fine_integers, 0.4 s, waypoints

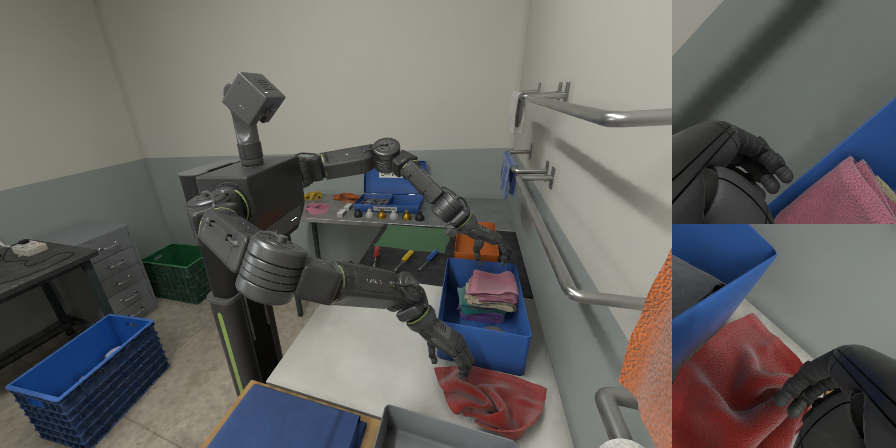R 603 -164 887, 3 0 -100, 100 -6 3, 45, tips 12 11 105, 18 68 105, 3 68 106, -10 68 102, -23 70 91. L 695 158 975, 18 1 -98, -98 -2 -18, 44, tips 12 -11 105, 18 -67 105, 3 -68 105, -10 -68 102, -23 -70 92. Base. Camera 618 -715 1447, -38 84 -38, 92 38 -9
60298,-16377,88695,22673,21418,360,4456,1250,1058,10452,1761,6765,10543,348,6783,10557,-1048,6758,10209,-2303,6994,9148,69494,15761,97481,-21441,21065,-1836,4358,1235,-1138,10454,1769,-6705,10497,303,-6807,10476,-1033,-6786,10199,-2318,-6954,9173,0,0,0

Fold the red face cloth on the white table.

61248,-12533,84836,23965,20320,-23,4512,1240,1046,10436,1786,6801,10516,352,6801,10560,-1035,6704,10228,-2306,6937,9194,55771,13966,98462,-16215,26109,-1572,4410,1250,-1051,10453,1766,-6723,10498,307,-6814,10472,-1030,-6850,10201,-2324,-7011,9168,-14,1,-1
